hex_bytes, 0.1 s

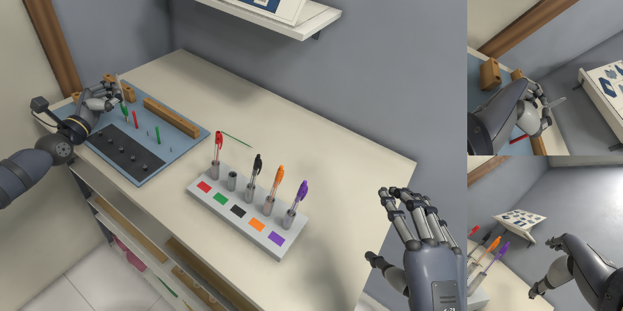R 257 372 216, -7 42 90, -3 -91 42, 96, tips 15 -12 123, 21 106 124, 4 106 125, -13 107 122, -28 104 102. L -258 430 624, 82 -13 56, 56 -4 -83, 0, tips 17 -35 106, 20 -54 108, 7 -45 64, -10 -42 57, -22 -41 52. Base. Camera 553, 6 72 69, 100 -8 0

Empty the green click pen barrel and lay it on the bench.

8008008008008008000008008008008008008008008008008008008008008008007FF8057FB800800800FFF800800800800800800800800800800800800800800800800800800
